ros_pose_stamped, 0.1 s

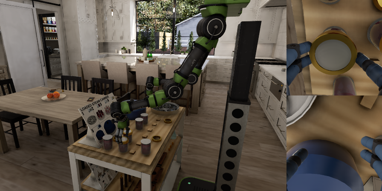R 579 -222 939, -1 1 -100, -46 89 2, 84, tips 0 -51 145, 12 50 147, -12 50 147. L 537 365 897, 1 3 -100, -5 -100 -3, 64, tips 0 40 144, 12 -42 146, -12 -41 146. Base. Camera 16 1293 1516, 36 -88 -29, -92 -38 0
right_pose: {position: {x: 0.5786, y: -0.2218, z: 0.9389}, orientation: {x: 0.236, y: -0.972, z: -0.009, w: 0.004}}
right_gripper: {position: 0.0842}
right_thumb: {thumb_x: 0.0000, thumb_y: -0.0514, thumb_z: 0.1453}
right_index: {index_x: 0.0115, index_y: 0.0498, index_z: 0.1469}
right_middle: {middle_x: -0.0115, middle_y: 0.0499, middle_z: 0.1467}
left_pose: {position: {x: 0.5375, y: 0.3651, z: 0.8970}, orientation: {x: -1.000, y: 0.026, z: -0.005, w: 0.014}}
left_gripper: {position: 0.0639}
left_thumb: {thumb_x: 0.0000, thumb_y: 0.0399, thumb_z: 0.1443}
left_index: {index_x: 0.0115, index_y: -0.0416, index_z: 0.1462}
left_middle: {middle_x: -0.0115, middle_y: -0.0406, middle_z: 0.1458}
base: {forward: 0.0000, left: 0.0000, turn_left: 0.000}

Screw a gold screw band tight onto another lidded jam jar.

right_pose: {position: {x: 0.5803, y: -0.2210, z: 0.9384}, orientation: {x: 0.236, y: -0.972, z: -0.009, w: 0.005}}
right_gripper: {position: 0.0839}
right_thumb: {thumb_x: 0.0000, thumb_y: -0.0518, thumb_z: 0.1455}
right_index: {index_x: 0.0115, index_y: 0.0498, index_z: 0.1470}
right_middle: {middle_x: -0.0115, middle_y: 0.0498, middle_z: 0.1468}
left_pose: {position: {x: 0.5334, y: 0.3639, z: 0.8844}, orientation: {x: -0.991, y: 0.130, z: -0.001, w: 0.009}}
left_gripper: {position: 0.0490}
left_thumb: {thumb_x: 0.0000, thumb_y: 0.0099, thumb_z: 0.1368}
left_index: {index_x: 0.0115, index_y: -0.0152, index_z: 0.1417}
left_middle: {middle_x: -0.0115, middle_y: -0.0156, middle_z: 0.1416}
base: {forward: 0.0001, left: -0.0001, turn_left: 0.000}
